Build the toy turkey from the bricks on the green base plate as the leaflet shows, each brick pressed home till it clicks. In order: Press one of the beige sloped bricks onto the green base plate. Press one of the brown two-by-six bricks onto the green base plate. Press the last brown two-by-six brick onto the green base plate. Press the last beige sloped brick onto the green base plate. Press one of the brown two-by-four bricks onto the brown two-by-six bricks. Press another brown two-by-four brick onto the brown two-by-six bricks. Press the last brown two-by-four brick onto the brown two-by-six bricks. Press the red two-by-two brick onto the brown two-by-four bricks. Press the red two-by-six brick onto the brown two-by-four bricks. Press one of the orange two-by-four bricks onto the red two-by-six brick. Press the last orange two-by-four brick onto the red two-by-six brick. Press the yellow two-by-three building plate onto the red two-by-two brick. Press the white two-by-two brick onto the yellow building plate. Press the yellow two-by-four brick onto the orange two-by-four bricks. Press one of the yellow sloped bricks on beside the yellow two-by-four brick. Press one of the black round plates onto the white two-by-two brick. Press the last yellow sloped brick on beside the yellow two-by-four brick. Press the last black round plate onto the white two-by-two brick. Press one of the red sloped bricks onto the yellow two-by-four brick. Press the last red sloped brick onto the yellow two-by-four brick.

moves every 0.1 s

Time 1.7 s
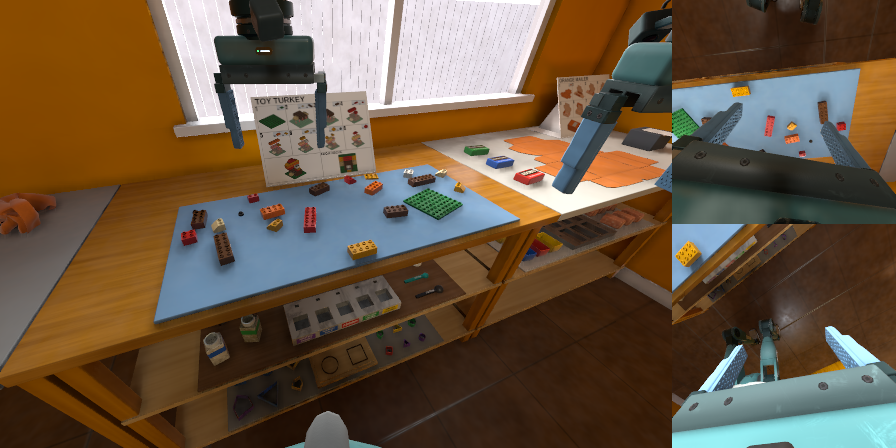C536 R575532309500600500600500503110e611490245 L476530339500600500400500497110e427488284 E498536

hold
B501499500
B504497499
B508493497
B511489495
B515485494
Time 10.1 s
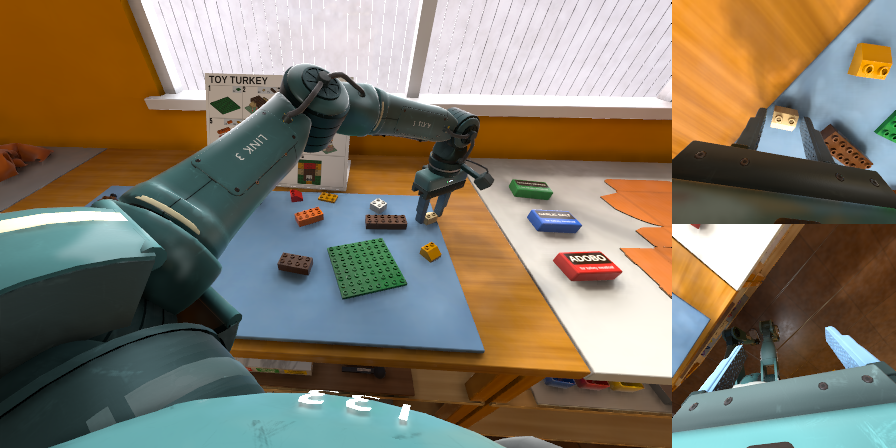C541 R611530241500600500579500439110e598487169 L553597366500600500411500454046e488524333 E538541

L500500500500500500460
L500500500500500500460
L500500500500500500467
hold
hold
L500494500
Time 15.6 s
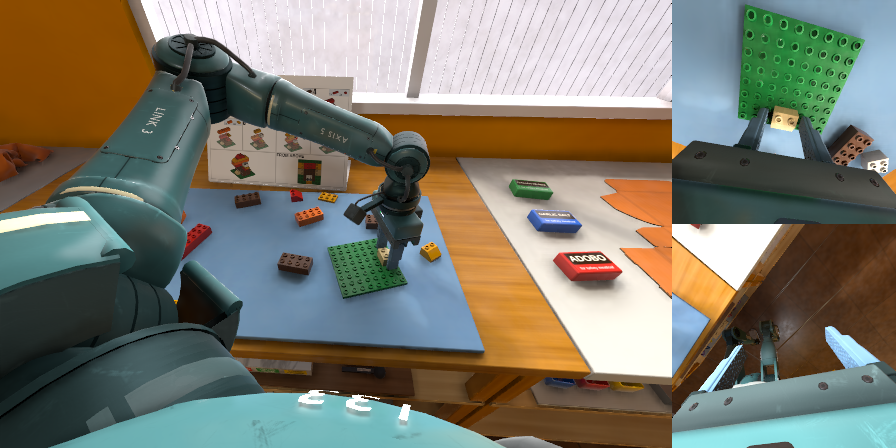C541 R611530241500600500579500439110e598487169 L522595333500600500475500597049e451517339 E538541

L499479500500500500540e496487496
L490479500500499500540e487490496
L478485501500498500540
L459492501500491500540
L444496501500483500500
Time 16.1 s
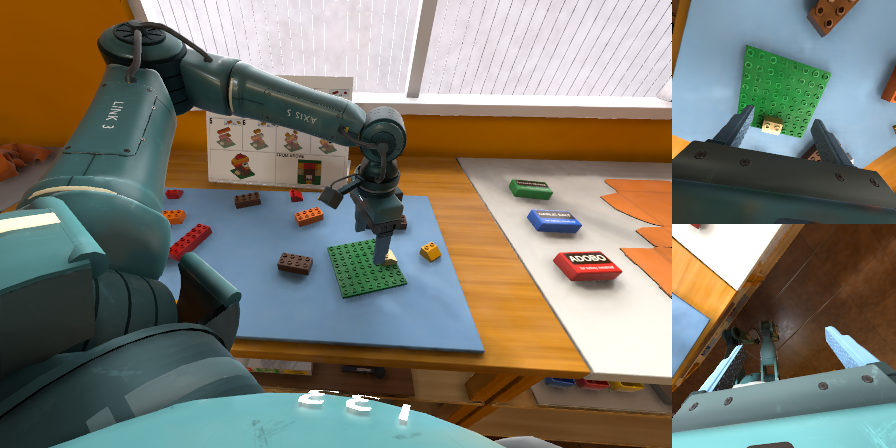C541 R611530241500600500579500439110e598487169 L509587333500600501466500594084e439514337 E538541

L438498501500474500500
L438499501500467500500e433527478
L438499501499463501500e435535472
L438499502499462501500
L438499502500462501500
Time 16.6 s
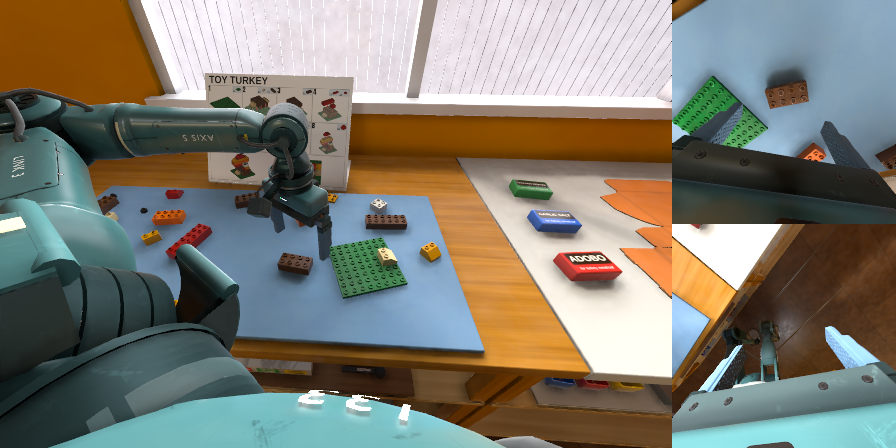C541 R611530241500600500579500439110e599487169 L480586334501600500421501562110e405530323 E538541

L438500502500462501500
L438500501500461501500
L438500501500461501500e469537447
L438499502500461501500e475522447
L437499502499461502500e478505448
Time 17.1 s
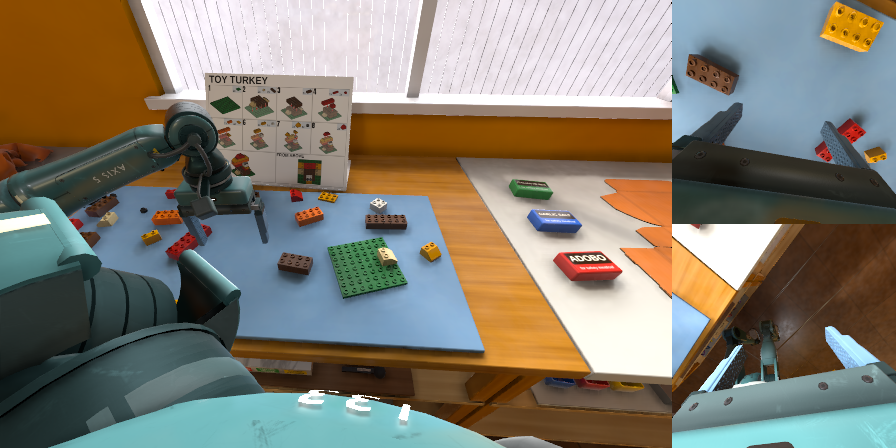C541 R611530241500600500579500439110e598487169 L447586334501600500400501496110e385550295 E538541

L436499502499461502500e481492449
L437499502500462501500e485481451
L437499502501462501500e488474452
L437498502501461501500e493479459
L437498502500461501500
